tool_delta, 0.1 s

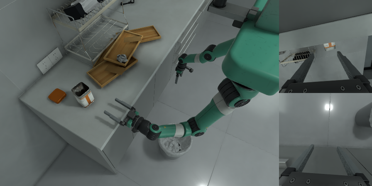R 298 1237 959, 0 100 0, -55 0 -83, 80. L -164 801 453, -84 -10 53, -52 -10 -85, 80. Base. Camera 1672, -2 83 55, 100 3 0

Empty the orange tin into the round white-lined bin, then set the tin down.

R500500500 L513510531512523496500 B500500500
